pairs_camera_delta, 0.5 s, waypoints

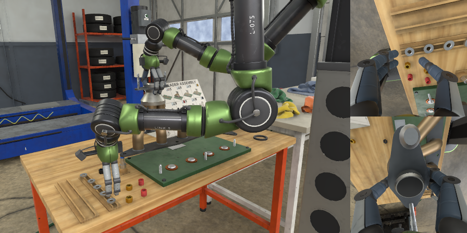R -92 -106 1052, 7 98 17, 63 9 -77, 51, tips 0 -37 144, 12 32 147, -12 31 147. L -190 204 760, 1 97 25, -39 -23 89, 43, tips 0 30 145, 12 -29 146, -12 -29 146. Base. Camera 453, -1 -97 -25

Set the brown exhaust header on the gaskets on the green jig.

R: position x=-2 y=-6 z=-2 rotation rx=-2.1 ry=+0.6 rz=-1.8 grip=-15 thumb thumb_x=+0 thumb_y=+29 thumb_z=-8 index index_x=+0 index_y=-24 index_z=-7 middle middle_x=+0 middle_y=-23 middle_z=-7 | L: position x=-1 y=+1 z=+0 rotation rx=+0.0 ry=+0.0 rz=-0.2 grip=+1 thumb thumb_x=+0 thumb_y=+0 thumb_z=+0 index index_x=+0 index_y=+0 index_z=+0 middle middle_x=+0 middle_y=+0 middle_z=+0 | base forward=+2 left=+1 turn_left=+0.0
